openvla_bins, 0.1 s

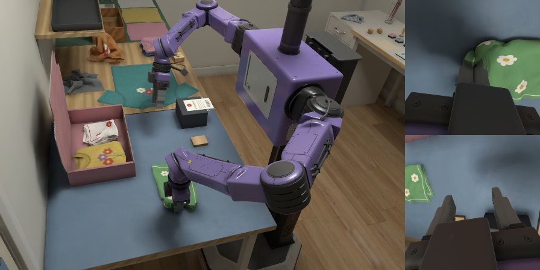R -174 -125 1308, -16 93 34, -35 -38 86, 60. L -78 229 1092, -9 72 69, -22 -69 69, 5. Base. Camera 896, 7 -76 -64

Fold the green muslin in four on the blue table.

128 128 128 128 128 128 163 128 125 126 127 128 128 17 128 128 128
